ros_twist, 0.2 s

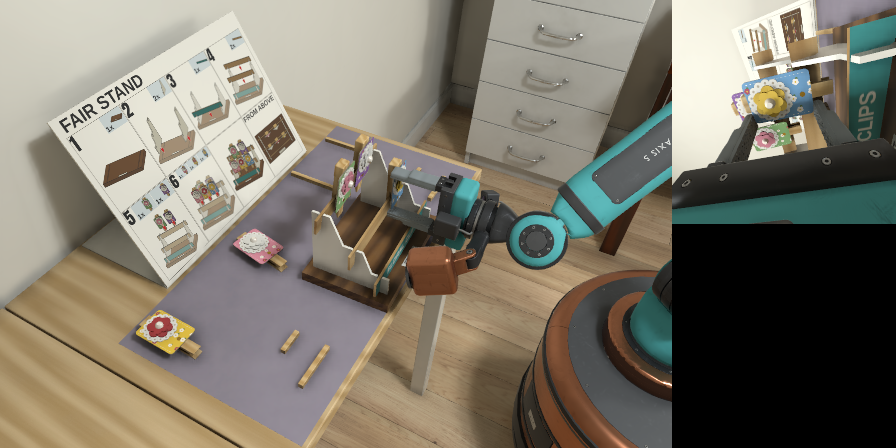R 504 436 109, 96 27 0, 0 1 -100, 71. Base. Camera 99 1033 720, 48 -54 -69, -74 -67 0

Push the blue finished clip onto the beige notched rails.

twist: {linear: {x: 0.000, y: 0.000, z: -0.013}, angular: {x: 0.00, y: 0.00, z: 0.00}}
gripper: {position: 0.061}
cmd_vel: {linear: {x: 0.000, y: 0.000}, angular: {z: 0.00}}
